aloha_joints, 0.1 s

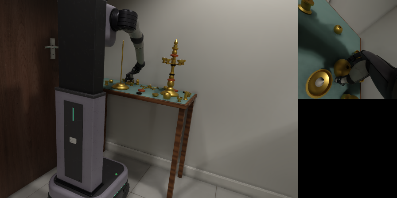R joints 81 -14 -3 38 -123 40 75, 555 62 774, -3 1 -100, 25 97 0, 36, tips 12 5 105, 13 71 105, 5 37 59, -8 34 53. Torso joints 840. Base. Camera -937 -729 1089, 90 36 -25, 39 -92 10
[1.410, -0.249, -0.046, 0.658, -2.139, 0.701, 1.317, 0.45, 0.012, 0.005, 0.105, 0.013, 0.071, 0.105, 0.005, 0.037, 0.059, -0.008, 0.034, 0.053, 0.840, 0.000, 0.000, 0.000]

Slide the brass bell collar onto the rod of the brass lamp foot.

[1.396, -0.251, -0.053, 0.642, -2.144, 0.701, 1.327, 0.26, 0.013, 0.022, 0.104, 0.014, 0.056, 0.104, 0.005, 0.037, 0.055, -0.008, 0.034, 0.051, 0.840, 0.000, 0.000, 0.000]
